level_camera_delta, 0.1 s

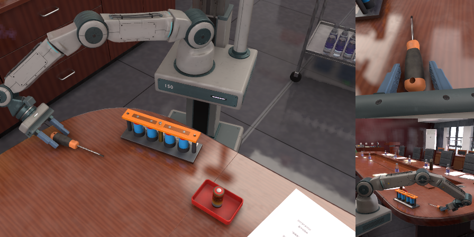R -396 903 805, 74 59 -32, -40 1 -92, 50. Camera 1682, 0 71 71, 100 0 0

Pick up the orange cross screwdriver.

R501501500500500500498
